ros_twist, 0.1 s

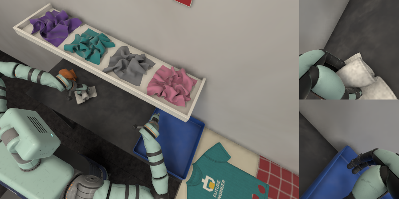R 556 -338 906, 9 1 -100, 100 0 9, 68, tips 12 -1 105, 18 79 105, 3 79 105. L 533 135 836, -10 5 -99, -90 43 11, 12, tips 12 -25 103, 18 -50 105, 4 -51 105. Base. Camera 238 -366 1776, 45 11 -89, 45 -88 12

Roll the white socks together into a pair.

right_twist: {linear: {x: 0.000, y: 0.000, z: 0.000}, angular: {x: 0.00, y: 0.00, z: 0.00}}
right_gripper: {position: 0.068}
right_thumb: {thumb_x: 0.000, thumb_y: 0.000, thumb_z: 0.000}
right_index: {index_x: 0.000, index_y: 0.000, index_z: 0.000}
right_middle: {middle_x: 0.000, middle_y: 0.000, middle_z: 0.000}
left_twist: {linear: {x: -0.012, y: 0.013, z: -0.027}, angular: {x: -0.23, y: -0.41, z: 0.04}}
left_gripper: {position: 0.000}
left_thumb: {thumb_x: 0.000, thumb_y: 0.000, thumb_z: 0.000}
left_index: {index_x: 0.000, index_y: 0.000, index_z: 0.000}
left_middle: {middle_x: 0.000, middle_y: 0.000, middle_z: 0.000}
cmd_vel: {linear: {x: 0.000, y: 0.000}, angular: {z: 0.00}}
